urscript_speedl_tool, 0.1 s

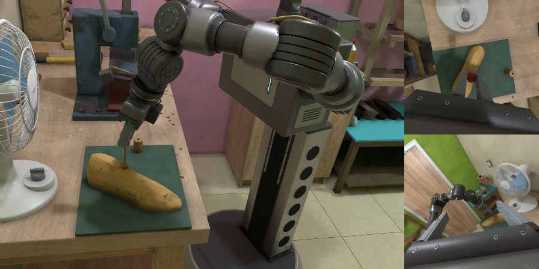R -73 175 1012, -10 15 -98, -93 34 14, 110. L -121 465 701, -32 95 6, 20 0 98, 20. Camera 623, 6 53 85, 99 -11 0

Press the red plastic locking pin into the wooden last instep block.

speedl(in_tool([0.000, 0.000, 0.000, 0.00, 0.00, 0.00]), a=5) # right
rq_move(0) # right
speedl(in_tool([-0.016, 0.001, 0.047, 0.00, 0.00, 0.00]), a=5) # left
rq_move(255) # left
